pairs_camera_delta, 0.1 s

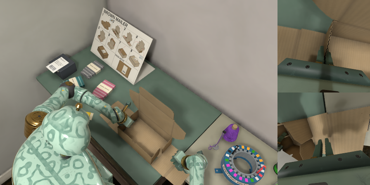R 186 362 1267, -36 22 91, 63 77 7, 10. L -46 168 1432, 37 25 90, 69 57 -44, 3. Base. Camera 1258, 0 -62 -79

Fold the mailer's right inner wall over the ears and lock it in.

R: position x=+50 y=+26 z=-19 rotation rx=-11.7 ry=+9.0 rz=-6.8 grip=+5 | L: position x=-1 y=+3 z=+7 rotation rx=+1.0 ry=-0.1 rz=-0.5 grip=-3 | base forward=+0 left=+0 turn_left=+0.0
